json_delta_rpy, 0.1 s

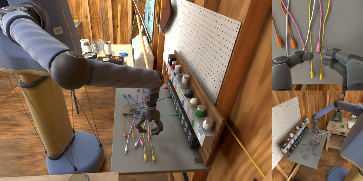R 764 -227 55, 0 -5 -100, 97 22 -1, 21, tips 0 -23 159, 15 21 160, -15 21 160. Base. Camera 874 -969 837, -21 81 -54, 97 26 1

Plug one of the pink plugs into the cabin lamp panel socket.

{"arm": {"rotation": {"roll": -0.1, "pitch": -0.2, "yaw": -0.2}}}
